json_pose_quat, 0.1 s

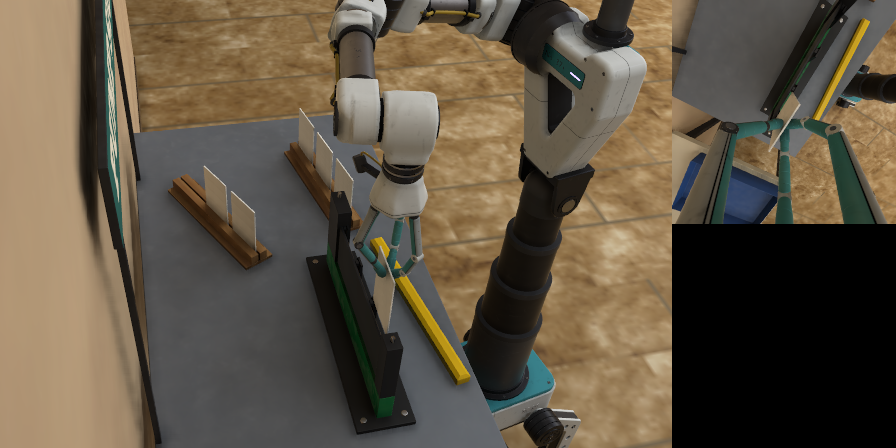R 498 200 302, 0 -1 -100, -98 17 0, 0, tips 0 -7 199, 4 4 199, -4 4 199. Base. Camera 956 919 1174, -33 -66 -68, -91 40 5
{"arm": {"position": [0.498, 0.200, 0.302], "rotation": [0.001, 0.643, -0.766, 0.002], "gripper": 0.000, "thumb": [0.000, -0.007, 0.199], "index": [0.004, 0.004, 0.199], "middle": [-0.004, 0.004, 0.199]}, "base": [0.000, 0.000, 0.000]}

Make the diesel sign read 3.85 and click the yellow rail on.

{"arm": {"position": [0.497, 0.200, 0.284], "rotation": [0.001, 0.645, -0.764, 0.001], "gripper": 0.017, "thumb": [-0.001, 0.010, 0.192], "index": [-0.014, -0.009, 0.190], "middle": [0.013, -0.009, 0.190]}}
